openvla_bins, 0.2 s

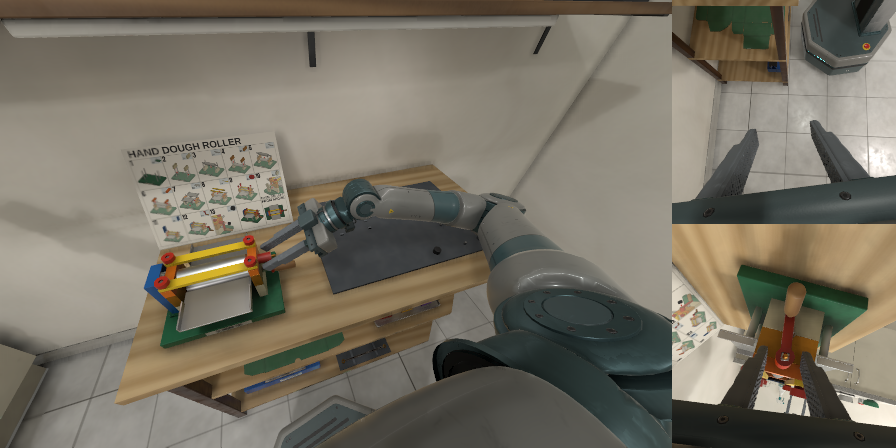R -163 77 539, -84 50 21, 30 75 -59, 44. L -805 283 222, 34 54 77, 48 61 -63, 70. Base. Head -28 44. Camera 551, 0 -72 -70

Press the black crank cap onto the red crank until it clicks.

151 120 128 121 133 126 88 128 128 128 128 128 128 140 128 128 128 128 128
